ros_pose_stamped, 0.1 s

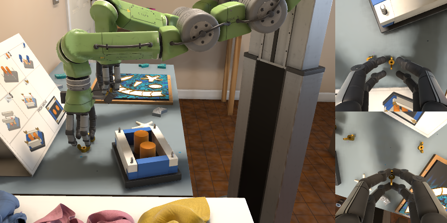R 470 -193 104, 0 0 -100, -6 -100 0, 0, tips 18 -5 146, 18 9 145, -18 5 145, -18 -4 145. L 620 -23 41, -1 0 -100, 57 82 0, 21, tips 18 18 147, 18 -19 147, -18 -19 147, -18 20 147. Base. Camera 874 805 500, -49 -77 -40, -85 52 3
right_pose: {position: {x: 0.4699, y: -0.1928, z: 0.1035}, orientation: {x: 0.999, y: -0.032, z: 0.001, w: 0.000}}
right_gripper: {position: 0.0000}
right_thumb: {thumb_x: 0.0180, thumb_y: -0.0045, thumb_z: 0.1459}
right_index: {index_x: 0.0184, index_y: 0.0086, index_z: 0.1454}
right_middle: {middle_x: -0.0184, middle_y: 0.0052, middle_z: 0.1450}
right_ring: {ring_x: -0.0184, ring_y: -0.0040, ring_z: 0.1451}
left_pose: {position: {x: 0.6196, y: -0.0231, z: 0.0414}, orientation: {x: -0.297, y: -0.955, z: 0.002, w: 0.002}}
left_gripper: {position: 0.0211}
left_thumb: {thumb_x: 0.0184, thumb_y: 0.0182, thumb_z: 0.1467}
left_index: {index_x: 0.0184, index_y: -0.0189, index_z: 0.1466}
left_middle: {middle_x: -0.0184, middle_y: -0.0189, middle_z: 0.1465}
left_ring: {ring_x: -0.0184, ring_y: 0.0197, ring_z: 0.1468}
base: {forward: 0.0000, left: 0.0000, turn_left: 0.000}

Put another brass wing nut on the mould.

right_pose: {position: {x: 0.4698, y: -0.1928, z: 0.1036}, orientation: {x: 0.999, y: -0.032, z: 0.000, w: 0.000}}
right_thumb: {thumb_x: 0.0166, thumb_y: 0.0215, thumb_z: 0.1289}
right_index: {index_x: 0.0224, index_y: -0.0303, index_z: 0.1164}
right_middle: {middle_x: -0.0184, middle_y: -0.0303, middle_z: 0.1190}
right_ring: {ring_x: -0.0184, ring_y: 0.0314, ring_z: 0.1182}
left_pose: {position: {x: 0.6197, y: -0.0223, z: 0.0233}, orientation: {x: -0.297, y: -0.955, z: 0.002, w: 0.001}}
left_gripper: {position: 0.0015}
left_thumb: {thumb_x: 0.0184, thumb_y: 0.0072, thumb_z: 0.1427}
left_index: {index_x: 0.0184, index_y: -0.0039, index_z: 0.1406}
left_middle: {middle_x: -0.0184, middle_y: -0.0039, middle_z: 0.1405}
left_ring: {ring_x: -0.0184, ring_y: 0.0037, ring_z: 0.1408}
base: {forward: 0.0001, left: 0.0000, turn_left: 0.000}
